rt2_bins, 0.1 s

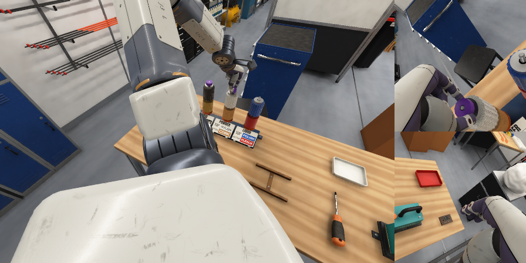R 610 -135 455, 0 0 -100, 100 0 0, 96, tips 15 -12 123, 21 106 124, 4 106 125, -13 107 122, -28 104 102. L 343 640 236, 0 0 -100, -77 -64 0, 12, tips 20 -28 124, 15 -66 125, 7 -45 62, -10 -43 56, -22 -42 51. Base. Head 79 49. Camera 65 76 649, 13 64 -76, 98 -20 0

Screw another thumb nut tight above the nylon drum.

0 128 128 128 128 128 128 0 128 128 128 128 128 128 128 128 128 128 128 128 128 128 128 128 128 128 128 128 129 223 130 134 129 127 122 129 128 128 128 128 128 128 128 128 128 128 128 128 128 128
